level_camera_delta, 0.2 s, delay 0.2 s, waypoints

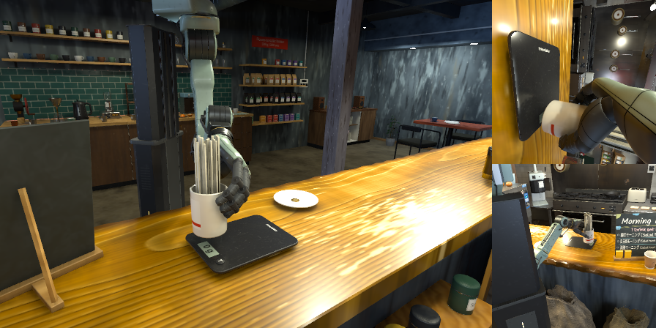R -70 263 589, -45 62 -64, 82 1 -57, 71, tips 21 11 149, 28 100 150, 5 102 150, -16 99 146. Camera 373, 0 28 96, 100 -2 0

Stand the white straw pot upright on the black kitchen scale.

R573507525500499500486t498524497i500486499m501492499r500498500
